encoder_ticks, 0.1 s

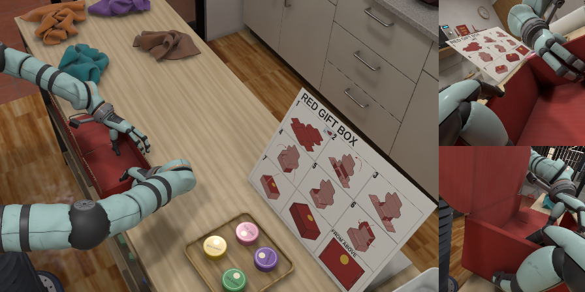R joints 82 44 -94 58 -52 92 80, 480 -130 872, -52 12 -85, -2 99 15, 12, tips 18 28 104, 18 49 104, 4 56 103. L joints 64 42 -67 88 89 -24 12, 547 -7 880, 1 -48 -88, -66 65 -36, 77, tips 12 3 103, 18 -82 106, 4 -90 105. Torso joints 235. Base. Camera 306 -921 1897, 34 59 -74, 87 -50 0
2981,2544,982,2711,1456,3094,2956,12,18,28,104,18,49,104,4,56,103,2781,2530,1289,3047,3058,1773,2186,77,12,3,103,18,-82,106,4,-90,105,235,0,0,2048

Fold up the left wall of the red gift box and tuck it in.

2974,2520,973,2676,1454,3120,2949,11,16,31,103,18,52,105,4,58,103,2764,2518,1293,3033,3060,1797,2149,76,13,5,103,18,-77,107,4,-90,105,233,0,0,2048
